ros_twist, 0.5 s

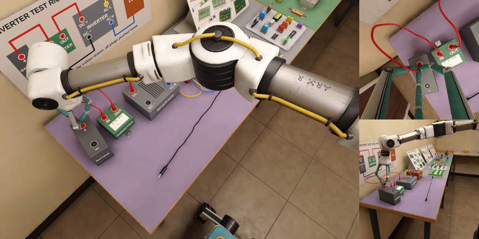R 732 30 133, 11 6 -99, -87 -47 -13, 3, tips 0 -10 200, 7 2 197, -5 1 198. Base. Camera 267 91 819, 28 -37 -88, -76 -65 3

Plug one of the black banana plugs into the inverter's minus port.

twist: {linear: {x: 0.004, y: 0.002, z: 0.145}, angular: {x: 0.00, y: 0.00, z: 0.00}}
gripper: {position: 0.026}
thumb: {thumb_x: 0.000, thumb_y: -0.023, thumb_z: 0.002}
index: {index_x: 0.022, index_y: 0.014, index_z: 0.004}
middle: {middle_x: -0.027, middle_y: 0.015, middle_z: 0.004}
cmd_vel: {linear: {x: 0.001, y: 0.000}, angular: {z: 0.000}}
